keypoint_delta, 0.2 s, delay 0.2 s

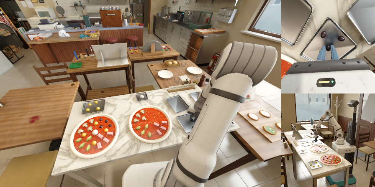R 370 651 438, 1 100 0, 89 0 -45, 17. Base. Camera 1535, 0 67 74, 100 0 0

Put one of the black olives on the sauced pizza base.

R477466503504500499496500502 B500500500
